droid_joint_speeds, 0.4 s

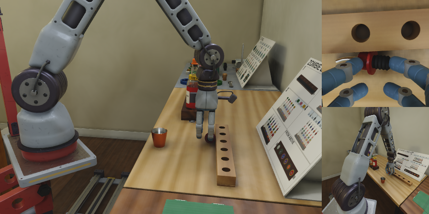R joints 28 28 116 1 36 108, 739 -232 35, 1 0 -100, -72 -69 -1, 31, tips 18 -22 146, 18 24 147, -18 18 145, -18 -18 145. Torso joints 328. Base. Camera 148 -830 400, 54 78 -31, 82 -57 -1

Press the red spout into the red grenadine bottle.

[-0.05, -0.10, 0.13, 0.00, -0.03, 0.05, 0.77, 0.000, -0.004, 0.003, 0.000, 0.008, 0.000, 0.000, 0.004, -0.001, 0.000, -0.007, -0.001, 0.000, 0.000, 0.000, 0.000]
